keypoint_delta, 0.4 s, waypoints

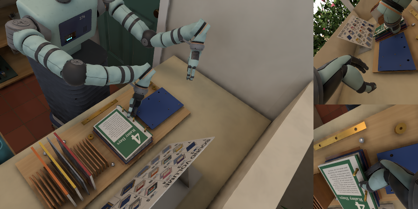R -40 789 546, -32 29 -90, 10 96 27, 3, tips 12 30 104, 16 46 105, 3 45 104. L 223 691 740, 0 100 0, 7 0 100, 39, tips 12 -14 104, 18 -65 105, 4 -65 106. Base. Camera 858, 8 78 62, 99 -10 0

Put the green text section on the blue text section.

R501502502499495498500504500t500499499i500503500m500504500 L500500499500499501500500501t500500500i500500500m500500500 B500500500
